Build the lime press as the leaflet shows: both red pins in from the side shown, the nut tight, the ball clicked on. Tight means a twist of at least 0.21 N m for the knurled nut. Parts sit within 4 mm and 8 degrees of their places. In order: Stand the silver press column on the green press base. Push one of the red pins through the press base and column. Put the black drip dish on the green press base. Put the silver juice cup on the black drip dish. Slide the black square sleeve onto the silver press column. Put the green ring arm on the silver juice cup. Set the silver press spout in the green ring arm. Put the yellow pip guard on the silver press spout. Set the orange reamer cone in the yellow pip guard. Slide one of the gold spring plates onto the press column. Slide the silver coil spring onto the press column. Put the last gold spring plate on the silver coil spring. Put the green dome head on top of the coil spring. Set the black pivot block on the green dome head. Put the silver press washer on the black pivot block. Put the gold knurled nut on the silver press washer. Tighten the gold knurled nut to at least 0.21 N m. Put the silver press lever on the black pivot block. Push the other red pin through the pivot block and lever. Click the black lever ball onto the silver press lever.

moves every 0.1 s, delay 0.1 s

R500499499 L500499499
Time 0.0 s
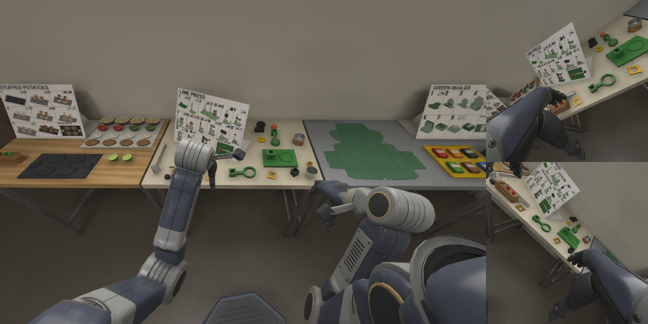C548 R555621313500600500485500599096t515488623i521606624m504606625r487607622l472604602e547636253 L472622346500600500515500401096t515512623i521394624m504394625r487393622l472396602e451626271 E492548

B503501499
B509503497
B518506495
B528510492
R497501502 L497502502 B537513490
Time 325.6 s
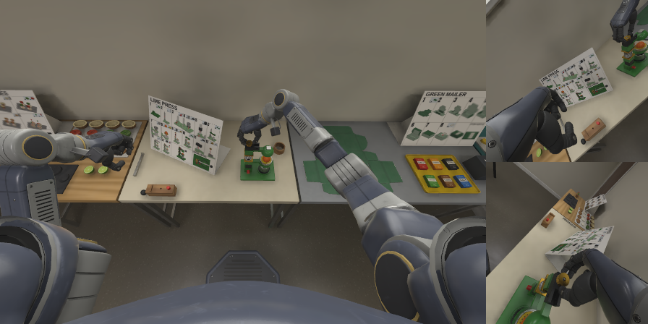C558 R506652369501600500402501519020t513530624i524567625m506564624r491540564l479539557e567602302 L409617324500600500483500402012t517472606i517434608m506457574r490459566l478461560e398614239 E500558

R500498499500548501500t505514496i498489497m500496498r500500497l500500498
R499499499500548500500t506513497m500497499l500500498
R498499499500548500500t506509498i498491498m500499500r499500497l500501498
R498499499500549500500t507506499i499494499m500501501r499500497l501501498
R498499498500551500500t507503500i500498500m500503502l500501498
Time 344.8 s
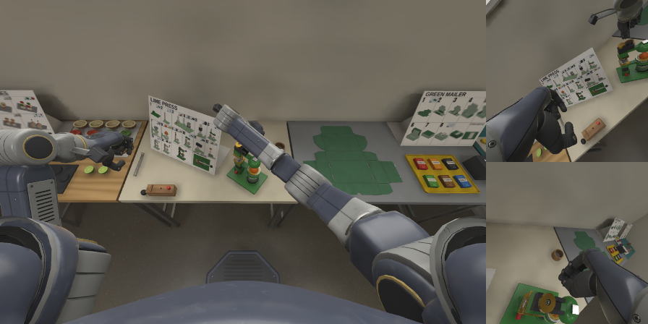C558 R506652370500600500580500561000t516547622i524550625m506545623r490540559l479540554e540608298 L410617324500600500483500402012t517472606i517434608m506457574r490459566l478461560e398614240 E500558

R501499499500521500500r500501498l500501498
R501499500500520500500
R501499500500513500500r499501499l500501499
Rr499501499
R501499498r499502499
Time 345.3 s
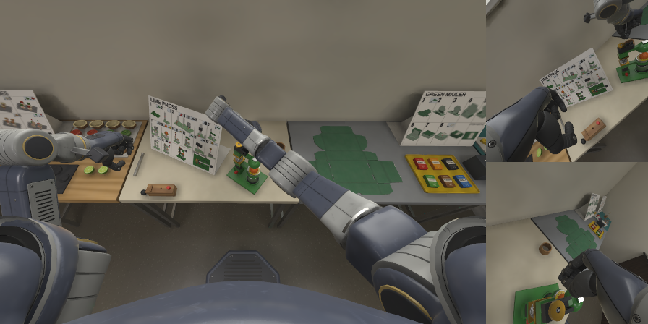C558 R506651371501600500596499529000t516547622i524550625m506545623r490542556l478541551e530599302 L410617324500600500483500402012t517472606i517434608m506457574r490459566l478461560e398614240 E500558

hold
Ri495484492r500501500
R503499499500498500500t502515492i497492496m500498497r500499502l500499501
R504500500500497500500t500494500i500507500m501512502r501497504l501499503
R504500500500497501500t499478502i501517500m501522503r500497509l501497506
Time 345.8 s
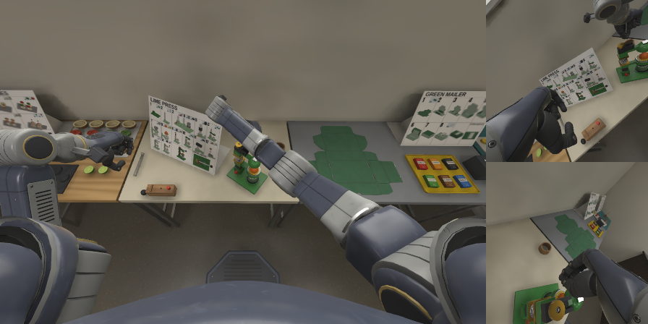C558 R506651371500600500596500529000t516547622i524552626m506546622r490543556l478542551e530600302 L410617324500600500483500402012t517472606i517434608m506457574r490459566l478461560e398614240 E500558

R504499500500494501500t498476503i501513500m501518502l501498507
R505499500500481500500i500512500m500514502
R504499500500467500500r500500502e534523490
R503499499501461500500t500498500i499503500l500500501e538523487
R501500499501462500500
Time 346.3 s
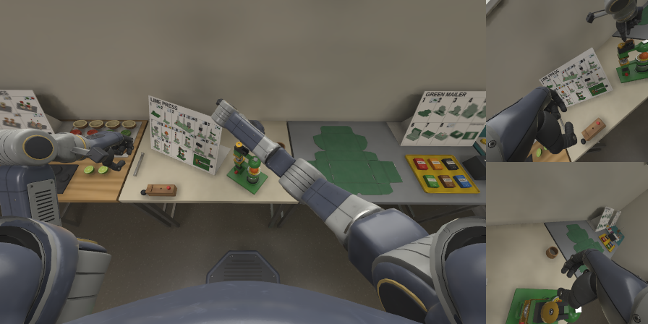C558 R508651372500600500583500556030t515524624i524569625m507568625r490540565l479539559e540607299 L410617324500600500483500402012t517472606i517434608m506457574r490459566l478461560e398614240 E500558

R500500498500476500500
hold
hold
hold
Rt500505500i500495500m500495500
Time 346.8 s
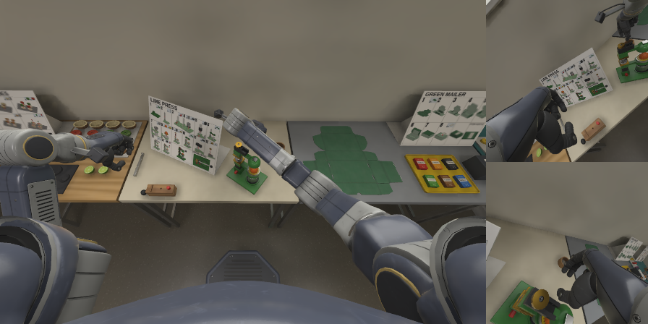C558 R507652372500600500558500582031t515524624i524570625m507569626r490540566l478539559e548612295 L409617324500600500483500402012t517472606i517434608m506457574r490459566l478461560e398615240 E500558

R502499499m500494500
Rt500505500i500494500m500494500
Rt500504500i500494500m500494500
Rt500504500i500494500m500494500
Rt500504500i500494500m500494499
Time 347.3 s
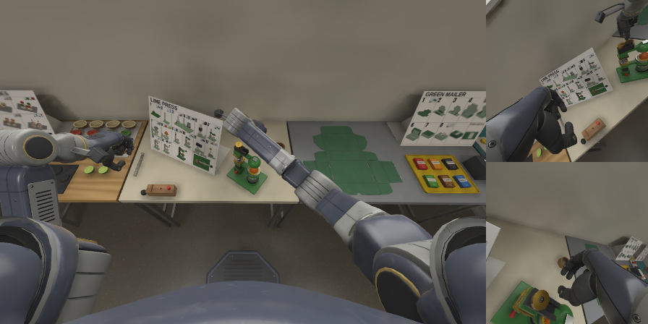C558 R507652372500600500558500581018t515530624i524563626m506562626r490540566l478539559e548612295 L410617324500600500483500402012t517472606i517434608m506457574r490459566l478461560e398615240 E500558

Rt500504500i500494500m500494499
Rt500504500i500494500m500494500
Rt500504500i500494500m500495500
Rt500504500i500495499m500496500
Rt500505500
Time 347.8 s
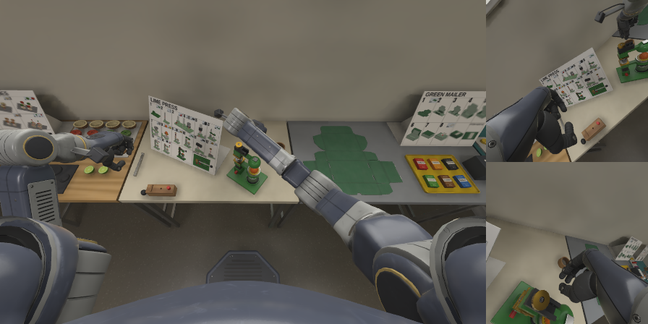C558 R507652372500600500558500581003t515536624i524554626m507553626r490540566l478539559e548612295 L410617324500600500483500402012t517472606i517434608m506457574r490459566l478461560e398615240 E500558

Rt500505500
Rt500505500
Rt500504499i499498500m500498499
Rt501515494i498492497m499493496r500501498l500501498
R501499499500501501500t503526487i496487494m498487492r500500497l501500497
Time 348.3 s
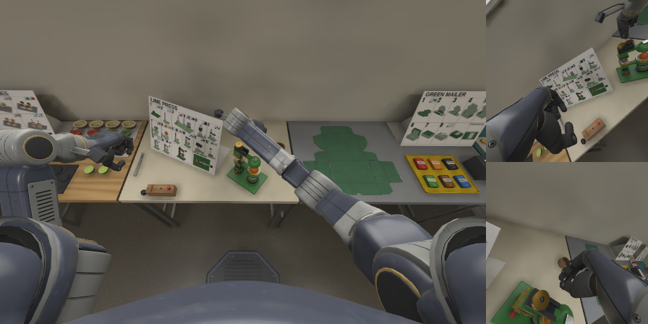C558 R507652372500600500558500581000t515541625i524551625m507551625r490540566l478539559e548612295 L410617324500600500483500402012t517472606i517434608m506457574r490459566l478461560e398615240 E500558

R501499499500509501500t504532482i495484492m498484490r500500497l501501497
R501499499500518500500m498485491r500500497l501501498
R501499499500521500500r500500497l501501498
R500500499500522500500r500500497l500500498
R501499499500522500500t504527485r500500497l500500498
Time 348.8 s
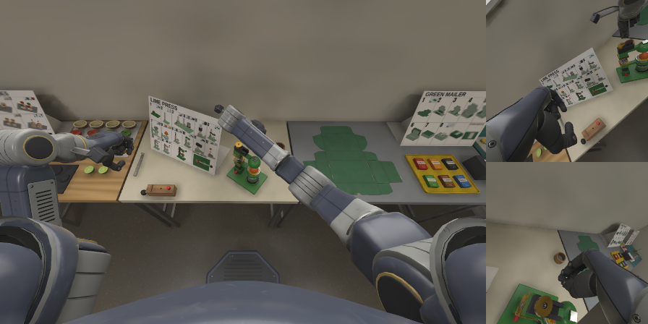C558 R507652372499600500574500567000t516547622i525549625m506548624r490540561l479540555e543609297 L409617324500600500483500402012t517472606i517434608m506457574r490459566l478461560e398615240 E500558

R501499499500522500500r500501497l500500498
R501499499500521500500l500501498
R501499498500520500500r500501498l500501498
R501499498500512500500r500501498
R501499498500504500500r500501499l500501499
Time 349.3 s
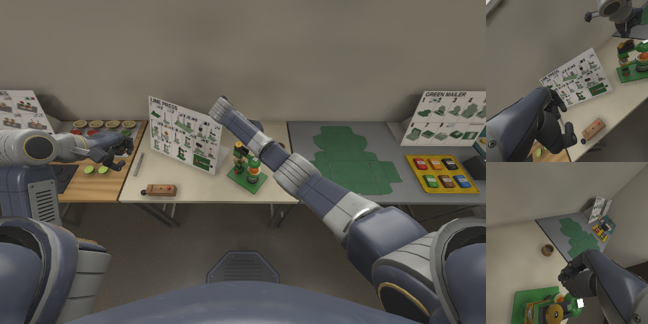C558 R507652372500600500595500532000t516547622i525549625m505547624r490541558l478541552e532601302 L410617324500600500483500402012t517472606i517434608m506457574r490459566l478461560e398615240 E500558

Rr500501499
Rr499502499
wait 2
Rt503522488i495488494m499491493r500500501
Rt501502498i498502499m500505499l500500502
Rt499480502i499518502m501521502r500498505l501497505
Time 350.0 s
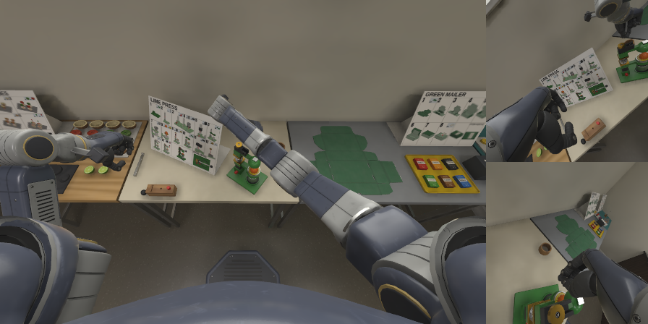C558 R507652372500600500596500529000t516547622i526548625m506548624r490543556l478542551e531600302 L410617324500600500483500402012t517472606i517434608m506457574r490459566l478461560e398615240 E500558

Rt498472502i499524501m500524502r500497509l501497507
Rt499474503i500517501m500520502
Ri499511499l500500504
Rr500500502
Rt500499500
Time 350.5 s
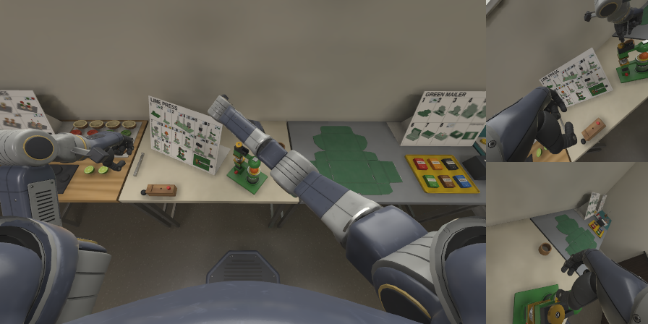C558 R507652372500600500596500529037t515520624i525571626m507573625r490540565l479539559e531600302 L410617324500600500483500402012t517472606i517434608m506457574r490459566l478461560e398615240 E500558

hold
hold
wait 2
R502487499
R502475499
R501470499500497500500
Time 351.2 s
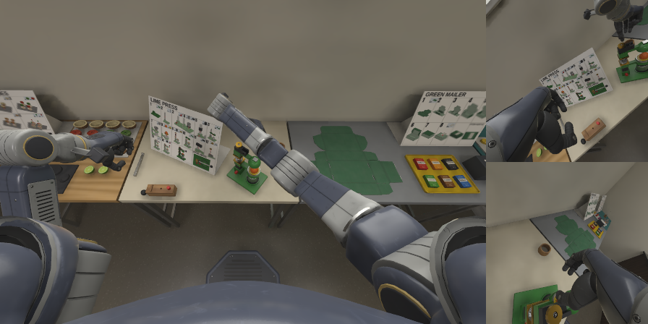C558 R508648372500600500596500529040t515519624i524574625m506574625r490540566l478539560e531600302 L410617324500600500483500402012t517472606i517434608m506457574r490459566l478461560e398615240 E500558

R501472499500494500500
R503480499501489500500
R503489498501484500500
R503493498500482500500e519510498
R502493499500481500500
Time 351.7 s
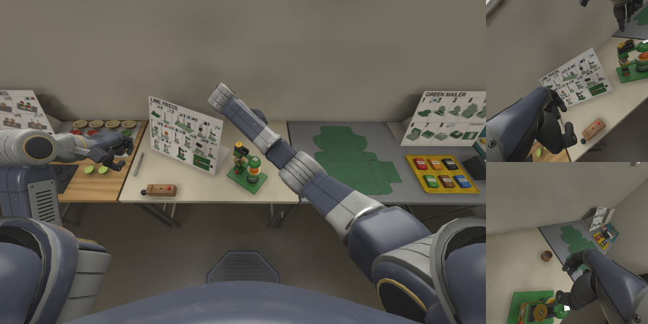C558 R508637372500600501588500547040t515519624i524574625m506574625r490540566l478539560e537601303 L410617324500600500483500402012t517472606i517434608m506457574r490459566l478461560e398614240 E500558

R502493499500481500500
R501493498501482500500
R501492498501482500500
R501491499500482500500
R501490499500482500500
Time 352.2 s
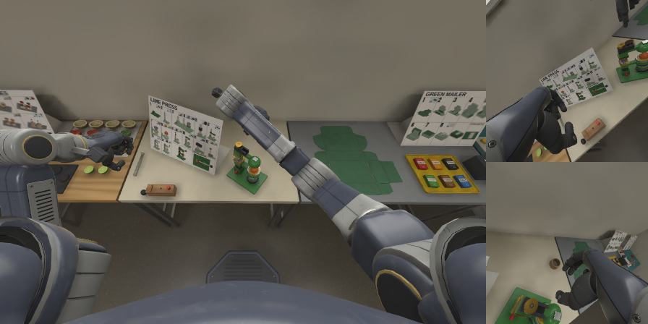C558 R508633372500600501567499575040t515519624i524574625m506574625r490540566l478539560e546606301 L410617324500600500483500402012t517472606i517434608m506457574r490459566l478461560e398614240 E500558

R501490499501481500500
R501489499501481500500
R500488499500482500500
R500487499500482500500e513498501
R499487499500482500500
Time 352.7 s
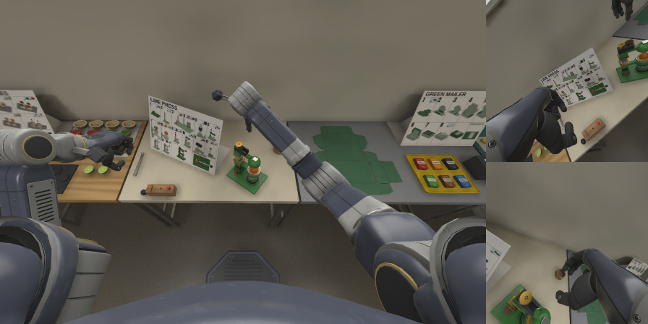C558 R508627372500600502537499593040t515519624i524574625m506574625r490540566l478539560e553608299 L410617324500600500483500402012t517472606i517434608m506457574r490459566l478461560e398614240 E500558

R499486499500482500500
R499485498500482500500
R499484498501482500500
R498482498501481500500
R499481498500481500500
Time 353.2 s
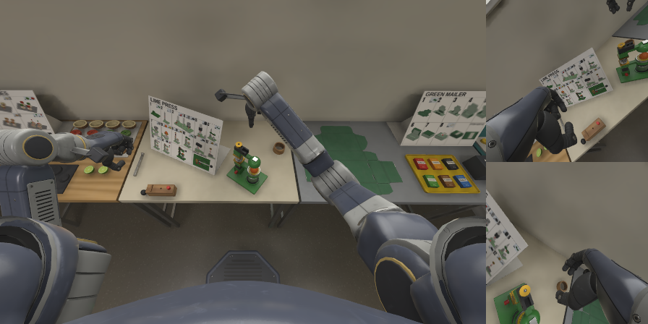C558 R506620372500600502503498600040t515519624i524574625m506574625r490540566l478539560e559607300 L409617324500600500483500402012t517472606i517434608m506457574r490459566l478461560e398614240 E500558

R498480498499482500500
R498479497499482500500
R498477497500482500500
R497475495500482500500e507485510
R497473493499483500500
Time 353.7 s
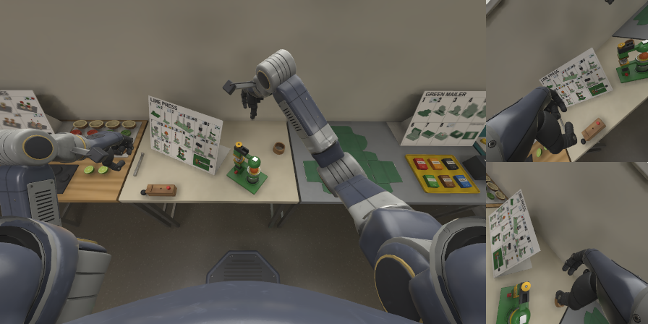C558 R504608371500600501468499595040t515519624i524574625m506574625r490540566l478539560e562603303 L409617324500600500483500402012t517472606i517434608m506457574r490459566l478461560e398614240 E500558

R499476493499486500500
R500482494499490500500
R500490496499494500500
hold
hold
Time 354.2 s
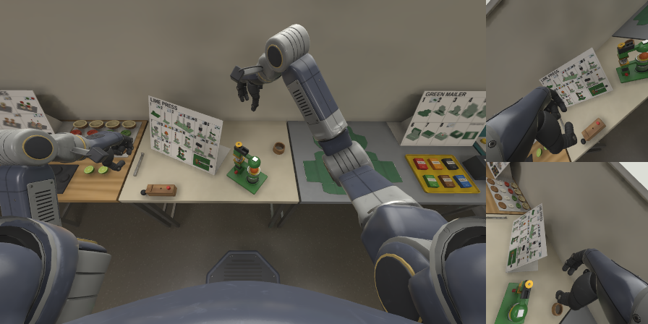C558 R503599368500600500450500586040t515519624i524574625m506574625r490540566l478539560e563596307 L409617324500600500483500402012t517472606i517434608m506457574r490459566l478461560e398614240 E500558

hold
R502501498 L501501499
R502506498e500507500 L501505498e499505501
R501512499e500513500 L501512498e498512502
R501518499e500519501 L501518499e498518502
R501523499e500522499 L501523499e501522501
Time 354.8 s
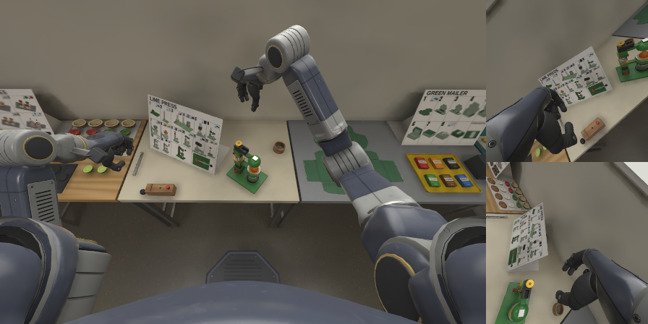C558 R503599368500600500450500586040t515519624i524574625m506574625r490540566l478539560e563596307 L409617324500600500483500402012t517472606i517434608m506457574r490459566l478461560e398614240 E500558

R501527499e501525497 L501527499e504525499
R501524499e500523498 L501524499e502523500
R502521498e500521500 L502520499e499520502
R501519498e500521500 L501519499e498520502
R501521499e500522500 L501521498e500521501
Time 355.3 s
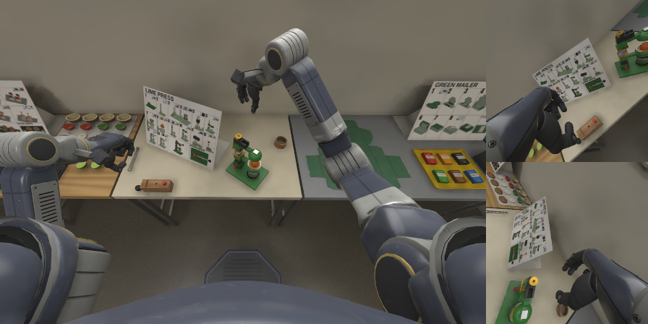C558 R503601368500600500450500586040t515519624i524574625m506574625r490540566l478539560e564597306 L409618324500600500483500402012t517472606i517434608m506457574r490459566l478461560e399615239 E500558

R501521499e500521500 L501520499e500521501
R501520499e500520500 L501519499e499520502
R501519499e500520500 L501519499e499520502
R501519499e500520500 L501519499e499520501
R501519498e500520500 L501519499e499519501
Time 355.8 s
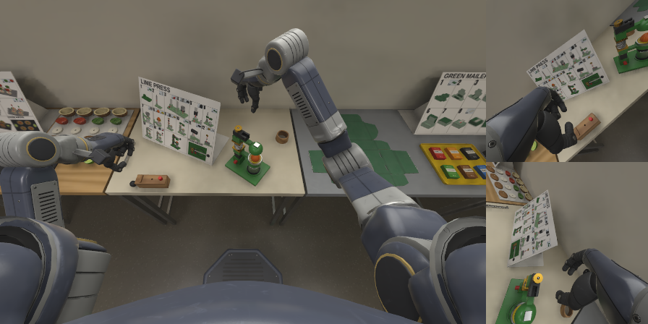C558 R503601369500600500450500586040t515519624i524574625m506574625r490540566l478539560e564597306 L409618324500600500483500402012t517472606i517434608m506457574r490459566l478461560e399615239 E500558

R501519498e500520500 L501519498e499519501
R501516499e500518501 L501516498e497518502
R501510499e500514503 L501510499e494513504
R501504499 L501504499
hold
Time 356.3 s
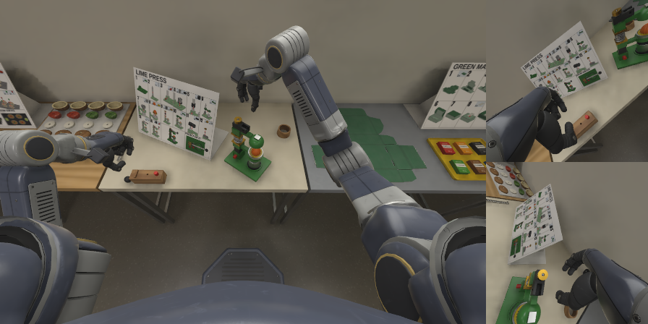C558 R503599368500600500450500586040t515519624i524574625m506574625r490540566l478539560e563596307 L409617324500600500483500402012t517472606i517434608m506457574r490459566l478461560e398614240 E500558

hold
hold
hold
hold
Lt500502504i500496506m500500505
Lt500512514i500484515m499495523
